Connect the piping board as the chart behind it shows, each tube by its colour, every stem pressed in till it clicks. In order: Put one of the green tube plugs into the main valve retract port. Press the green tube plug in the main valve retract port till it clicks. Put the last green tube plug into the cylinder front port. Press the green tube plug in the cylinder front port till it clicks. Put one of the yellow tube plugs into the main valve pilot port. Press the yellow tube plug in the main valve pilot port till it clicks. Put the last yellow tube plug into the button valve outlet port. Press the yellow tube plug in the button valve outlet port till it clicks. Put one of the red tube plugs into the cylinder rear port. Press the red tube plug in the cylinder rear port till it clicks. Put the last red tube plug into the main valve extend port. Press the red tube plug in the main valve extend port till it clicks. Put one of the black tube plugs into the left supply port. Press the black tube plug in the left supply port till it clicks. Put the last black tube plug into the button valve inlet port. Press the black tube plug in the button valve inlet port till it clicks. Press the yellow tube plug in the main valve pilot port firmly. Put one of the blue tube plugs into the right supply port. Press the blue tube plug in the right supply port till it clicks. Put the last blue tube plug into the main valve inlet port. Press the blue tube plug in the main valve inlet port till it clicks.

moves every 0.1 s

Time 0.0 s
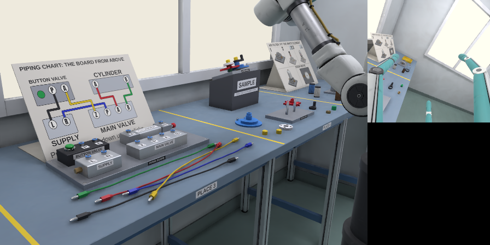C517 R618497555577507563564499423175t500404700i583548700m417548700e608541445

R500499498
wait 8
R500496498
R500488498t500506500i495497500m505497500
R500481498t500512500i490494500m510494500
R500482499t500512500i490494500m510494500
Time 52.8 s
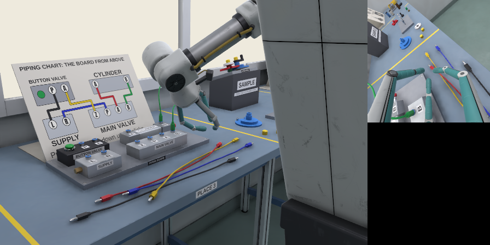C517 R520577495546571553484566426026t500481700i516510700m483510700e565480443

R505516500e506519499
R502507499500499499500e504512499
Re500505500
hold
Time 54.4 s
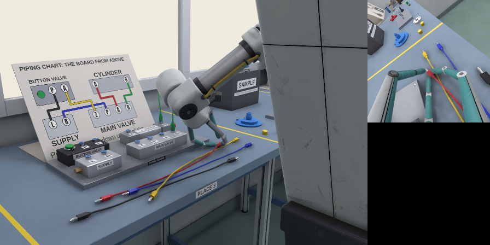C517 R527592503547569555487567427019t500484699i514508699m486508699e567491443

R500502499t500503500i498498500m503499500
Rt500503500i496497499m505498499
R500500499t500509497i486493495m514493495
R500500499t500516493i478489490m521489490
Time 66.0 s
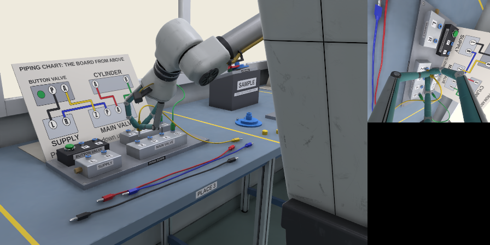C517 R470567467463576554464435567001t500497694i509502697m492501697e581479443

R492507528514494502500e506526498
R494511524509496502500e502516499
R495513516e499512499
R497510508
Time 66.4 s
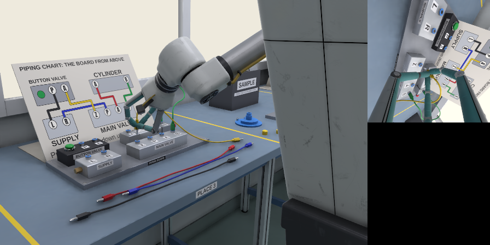C517 R468570476458568561462427556001t500497694i509502697m492501697e581485443

hold
hold
hold
hold
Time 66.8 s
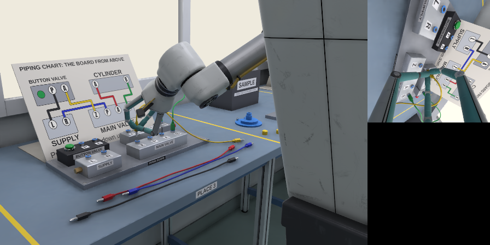C517 R468571477458567561462426555001t500497694i509502697m492501697e581487442

hold
hold
R501500498
R501502498501500499500
R501504497502500498500
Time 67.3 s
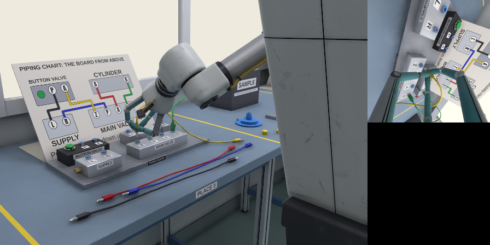C517 R468572477458567561462426555001t500497694i509502697m492501697e581487442

R500505497503500497500
R500505498
R500505499
R500506499
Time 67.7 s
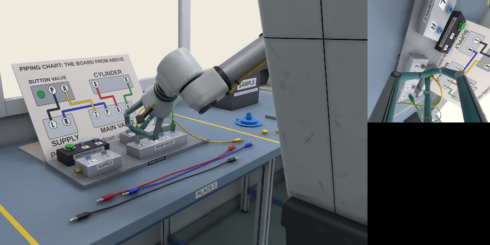C517 R468574476460567563460426553001t500497694i509502697m492501697e579488442

R500506498
R500506498
R500505497
R501505497
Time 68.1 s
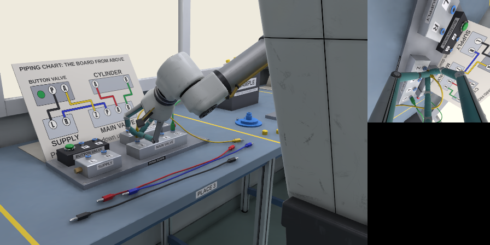C517 R468576476460567563460425553001t500497694i509502697m492502697e579489442

R501505498
R501506498
hold
R500505498
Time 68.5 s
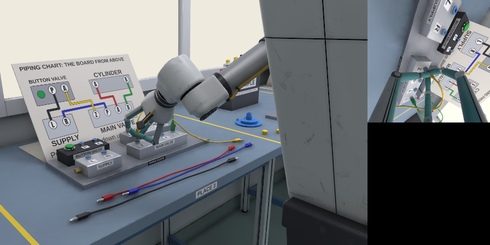C517 R468577476460566563460425553001t500498694i509503697m492503697e579490442

hold
hold
hold
R501500498t500506497i478490490m522489489
R501499498499500499500t500499501i487495495m513495495
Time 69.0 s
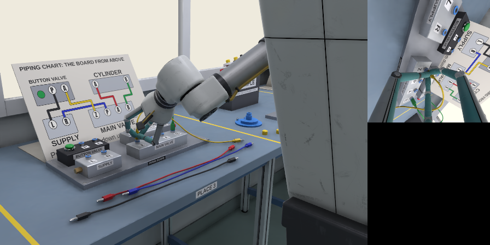C517 R468578476460566563460425553001t500498694i509503697m492503697e578491442

R500495500493501496500t500490504i499502500m501502500e497486502
R498492502486501492500t500486505i505505502m495505502e491472504
R496488505481501489500t500489504i505505503m494506503e486465504
R495486505479500487500i505504503
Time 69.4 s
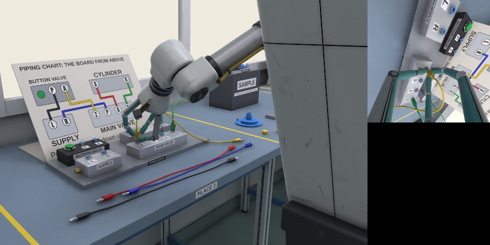C517 R468577477465576554455435562017t500485699i513507699m487507699e576484443

R495486505478501487500i501501501m498502501
R496487504478501488500
R497491502484501491500m500499499
R498494499
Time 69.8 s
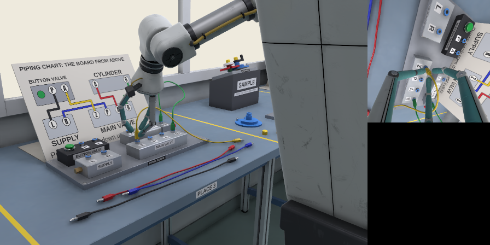C517 R467574478477591534448460575020t500484700i514508700m486508699e569474443

hold
hold
R500498499500500500500
hold
Rt500505500i495497499m504498500
